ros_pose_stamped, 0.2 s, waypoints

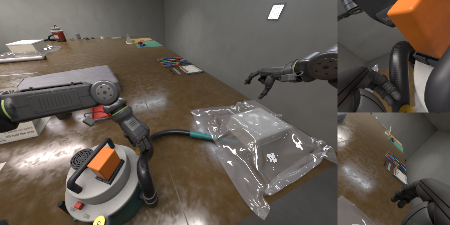R 547 -345 352, 26 5 -97, 95 19 26, 72, tips 13 -3 104, 20 81 105, 5 81 105, -9 34 56, -18 33 50. L 358 104 229, 0 0 -100, 55 83 0, 30, tips 13 -18 104, 19 -60 105, 5 -61 105, -9 -34 55, -18 -33 50. Base. Head 0 40. Camera 140 -1 573, 76 0 -65, 0 -100 0
right_pose: {position: {x: 0.5473, y: -0.3450, z: 0.3518}, orientation: {x: 0.626, y: 0.768, z: 0.102, w: 0.083}}
right_gripper: {position: 0.0719}
right_thumb: {thumb_x: 0.0126, thumb_y: -0.0032, thumb_z: 0.1042}
right_index: {index_x: 0.0201, index_y: 0.0813, index_z: 0.1054}
right_middle: {middle_x: 0.0048, middle_y: 0.0813, middle_z: 0.1049}
right_ring: {ring_x: -0.0087, ring_y: 0.0341, ring_z: 0.0555}
right_little: {little_x: -0.0181, little_y: 0.0326, little_z: 0.0497}
left_pose: {position: {x: 0.3581, y: 0.1038, z: 0.2291}, orientation: {x: -0.289, y: -0.957, z: 0.000, w: 0.001}}
left_gripper: {position: 0.0299}
left_thumb: {thumb_x: 0.0125, thumb_y: -0.0177, thumb_z: 0.1042}
left_index: {index_x: 0.0195, index_y: -0.0598, index_z: 0.1045}
left_middle: {middle_x: 0.0053, middle_y: -0.0606, middle_z: 0.1051}
left_ring: {ring_x: -0.0086, ring_y: -0.0337, ring_z: 0.0552}
left_little: {little_x: -0.0184, little_y: -0.0329, little_z: 0.0497}
base: {forward: 0.0000, left: 0.0000, turn_left: 0.000}
head: {pan: 0.000, tilt: 0.701}

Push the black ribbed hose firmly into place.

right_pose: {position: {x: 0.5463, y: -0.3447, z: 0.3524}, orientation: {x: 0.626, y: 0.768, z: 0.102, w: 0.084}}
right_gripper: {position: 0.0720}
right_index: {index_x: 0.0201, index_y: 0.0814, index_z: 0.1054}
right_middle: {middle_x: 0.0048, middle_y: 0.0814, middle_z: 0.1049}
right_ring: {ring_x: -0.0088, ring_y: 0.0344, ring_z: 0.0538}
right_little: {little_x: -0.0177, little_y: 0.0325, little_z: 0.0491}
left_pose: {position: {x: 0.3566, y: 0.1043, z: 0.2141}, orientation: {x: -0.188, y: -0.982, z: 0.000, w: 0.002}}
left_gripper: {position: 0.0317}
left_thumb: {thumb_x: 0.0126, thumb_y: -0.0177, thumb_z: 0.1042}
left_index: {index_x: 0.0219, index_y: -0.0639, index_z: 0.1052}
left_middle: {middle_x: 0.0053, middle_y: -0.0608, middle_z: 0.1051}
left_ring: {ring_x: -0.0082, ring_y: -0.0341, ring_z: 0.0551}
left_little: {little_x: -0.0181, little_y: -0.0323, little_z: 0.0498}
base: {forward: -0.0001, left: -0.0001, turn_left: 0.000}
head: {pan: -0.003, tilt: 0.701}
